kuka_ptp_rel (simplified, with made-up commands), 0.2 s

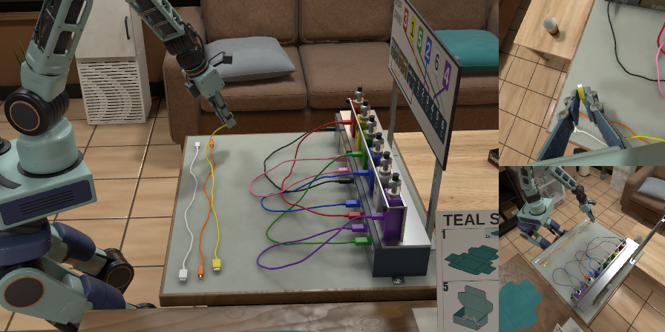R joints -137 -24 -127 128 -61 21 54, 512 30 868, 42 3 -91, 8 -100 0, 12. Torso joints 270. Base. Camera -139 -1312 1623, 40 75 -52, 87 -49 -3

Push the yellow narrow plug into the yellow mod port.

PTP_REL {A1 -1.78, A2 -0.06, A3 1.70, A4 -1.63, A5 -2.93, A6 6.77, A7 14.47}
GRIP(0.0)
